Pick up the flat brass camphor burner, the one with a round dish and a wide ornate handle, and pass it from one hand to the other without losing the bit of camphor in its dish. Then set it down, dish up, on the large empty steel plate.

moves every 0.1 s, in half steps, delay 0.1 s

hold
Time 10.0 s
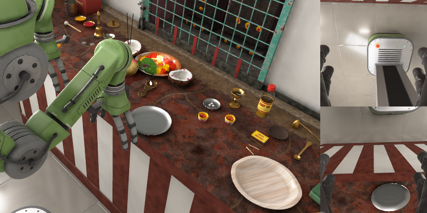C539 R476665425500600500428500569126t518426647i518574647m482574647r482426647e432630368 L415665484500600500572500431126t518574647i518426647m482426647r482574647e359627437

L498500499
hold
R498498499
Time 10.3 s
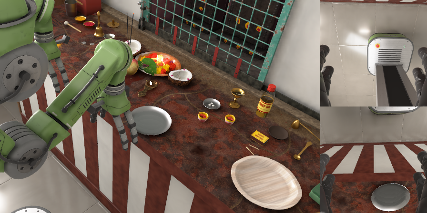C539 R477665425500600500428500569126t518426647i518574647m482574647r482426647e432630368 L415665484500600500572500431126t518574647i518426647m482426647r482574647e359628437

hold
hold
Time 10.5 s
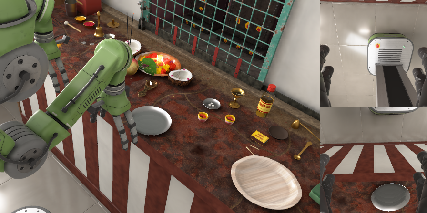C539 R476665425500600500428500569126t518426647i518574647m482574647r482426647e432630368 L415665484500600500572500431126t518574647i518426647m482426647r482574647e359628437

hold
hold
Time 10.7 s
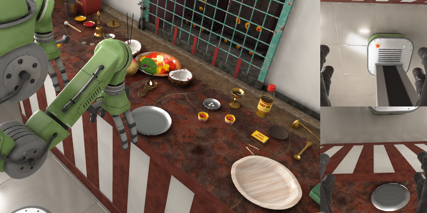C539 R476665425500600500428500569126t518426647i518574647m482574647r482426647e432630368 L415665484500600500572500431126t518574647i518426647m482426647r482574647e359628437

hold
hold
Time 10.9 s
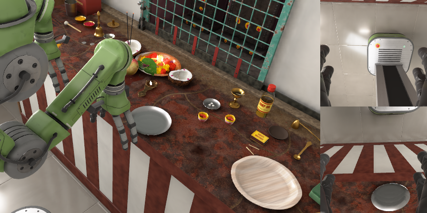C539 R476665425500600500428500569126t518426647i518574647m482574647r482426647e432630368 L415665484500600500572500431126t518574647i518426647m482426647r482574647e359628437

hold
hold
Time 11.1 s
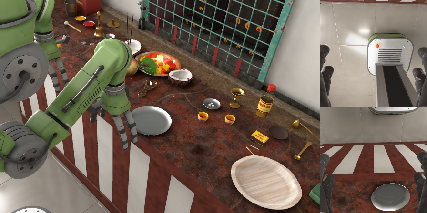C539 R476665425500600500428500569126t518426647i518574647m482574647r482426647e432630368 L415665484500600500572500431126t518574647i518426647m482426647r482574647e359628437

hold
hold
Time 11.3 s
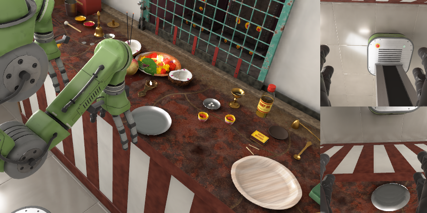C539 R476665425500600500428500569126t518426647i518574647m482574647r482426647e432630368 L415665484500600500572500431126t518574647i518426647m482426647r482574647e359628437

hold
hold
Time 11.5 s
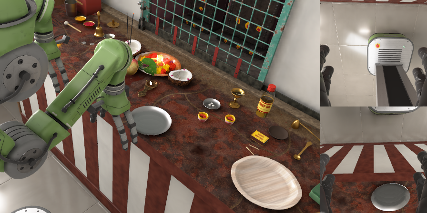C539 R476665425500600500428500569126t518426647i518574647m482574647r482426647e432630368 L415665484500600500572500431126t518574647i518426647m482426647r482574647e359628437

hold
hold
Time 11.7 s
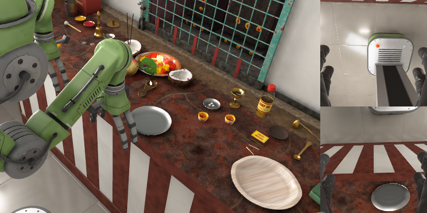C539 R476665425500600500428500569126t518426647i518574647m482574647r482426647e432630368 L415665484500600500572500431126t518574647i518426647m482426647r482574647e359628437

R500500500 L504498500t500499500i500501500m500501500r500499500
R507504504t500506500i500494500m500494500r500506500 L524498510505498496500t500494500i500506500m500506500r500494500
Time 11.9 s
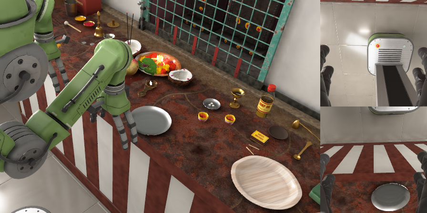C539 R476665425500600500428500569126t518426647i518574647m482574647r482426647e432630368 L415665484500600500572500431126t518574647i518426647m482426647r482574647e359628437

R514506511t500512500i500489500m500489500r500511500 L547500519509496494500t500488500i500512500m500512500r500488500
R521508515i500489500m500489500r500511500 L564500525512496491500t500489500i500512500m500512500r500488500
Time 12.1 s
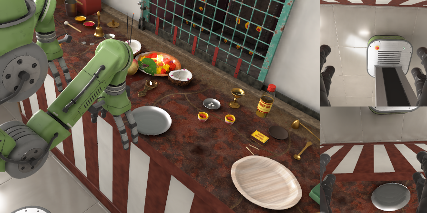C539 R477666425500600500428500569125t518429647i518570647m482570647r482430647e432631369 L418665485501600502573500432124t518570647i518430647m482430647r482570647e361628438

R522510518500498500500t500509499i500489499m500489499r500511499 L573500530513496489500t500491500i500511500m500511500r500489500
R522510518t500506500i500489500m500489500r500511500 L576500532513496489500t500494500i500511500m500511500r500489500
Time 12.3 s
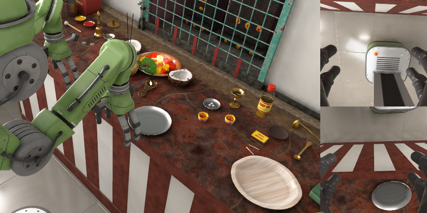C539 R480667427500600500428500569109t518438647i518563647m482563647r482437647e434631371 L426665489504600507574501433108t518562647i518438647m482438647r482562647e365631441

R523508516t500505500i500489500m500489500r500511500 L576500532514496488500t500495500i500511500m500511500r500489500e541516525
R523508516t500506500i500488500m500488500r500512500 L576502529515496486500t500495500i500511500m500511500r500489500
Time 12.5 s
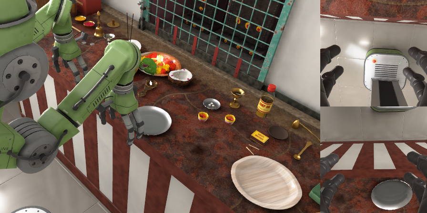C539 R482668429499600500427500569098t518442647i518556647m482556647r482444647e436632373 L434666493507599511575502434098t518558647i518444647m482444647r482556647e370633445

R523508516t500507500i500489498m500489498r500511498 L576502529515494486500t500493500i500511498m500511498r500489498
R523508516t500508500i500489494m500489494r500511494e516500517 L575504531515494486500t500492500i500511494m500511494r500489494e523516512
